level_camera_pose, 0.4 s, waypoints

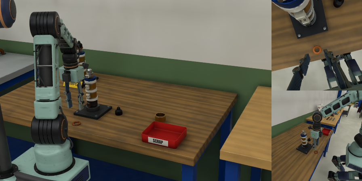R -309 719 1615, 0 100 0, 89 0 -46, 51. Base. Camera 818, -2 38 93, 100 4 0
R423680654500600500589500454051 B500500500

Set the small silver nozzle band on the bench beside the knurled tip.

R429645665500600500589500454051
